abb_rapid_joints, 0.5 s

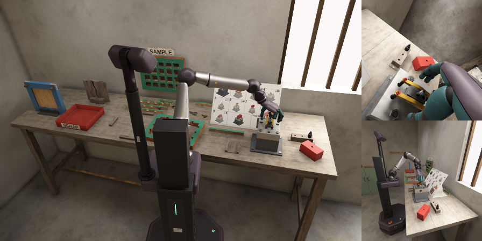R joints 7 41 -74 90 28 43 22, 319 -491 184, 2 -2 -100, -18 -98 2, 74, tips 15 3 124, 24 91 125, 6 91 126, -10 40 64, -21 39 59. Torso joints 593. Base. Camera -972 -184 1055, 81 13 -57, 12 -99 -5
MoveAbsJ [7.0,41.4,-74.4,90.0,28.4,43.1,21.8], vmax, fine, tool0;
g_MoveTo 73.6;
Set_thumb [15.2,2.6,124.0];
Set_index [23.7,91.3,125.1];
Set_middle [6.4,91.0,125.6];
Set_ring [-9.7,40.3,63.9];
Set_little [-21.1,39.1,59.2];
Set_torso [593.1];
Set_base [0.0,0.0,0.0];

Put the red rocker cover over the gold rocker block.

MoveAbsJ [30.0,37.4,-60.1,74.6,34.5,48.0,-2.4], vmax, fine, tool0;
g_MoveTo 74.0;
Set_thumb [15.3,1.7,124.7];
Set_index [23.6,91.8,125.8];
Set_middle [6.4,91.5,125.5];
Set_ring [-9.7,40.3,65.9];
Set_little [-21.1,39.7,58.4];
Set_base [0.1,0.0,0.0];
